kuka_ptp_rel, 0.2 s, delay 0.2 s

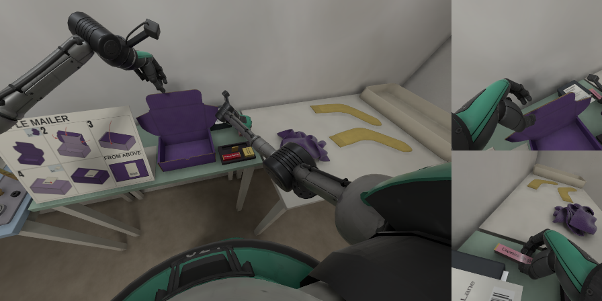R joints 47 2 -27 43 -21 -82 126, 642 -239 24, 39 0 -92, -9 -100 -4, 18, tips 15 30 125, 24 62 126, 6 63 126, -10 41 66, -22 39 59. L joints 75 34 -62 91 51 -69 55, 618 71 307, 10 -26 -96, -99 2 -11, 29, tips 15 -25 124, 24 -68 126, 6 -69 125, -10 -40 66, -21 -39 59. Torso joints 328. Base. Camera 95 -18 577, 59 -16 -79, -24 -97 1

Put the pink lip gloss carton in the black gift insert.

R: PTP_REL {A1 -3.31, A2 3.84, A3 0.59, A4 9.67, A5 2.06, A6 -0.96, A7 -6.78}
R: GRIP(0.0)
R: SET_thumb({thumb_x 0.5, thumb_y 6.9, thumb_z -2.4})
R: SET_index({index_x -0.5, index_y -4.7, index_z -1.6})
R: SET_middle({middle_x 0.0, middle_y -4.0, middle_z -2.0})
R: SET_ring({ring_x 0.0, ring_y 0.0, ring_z -1.0})
R: SET_little({little_x 0.0, little_y 0.0, little_z -1.0})
L: PTP_REL {A1 0.04, A2 -0.10, A3 -0.04, A4 -0.01, A5 -0.07, A6 -0.07, A7 0.07}
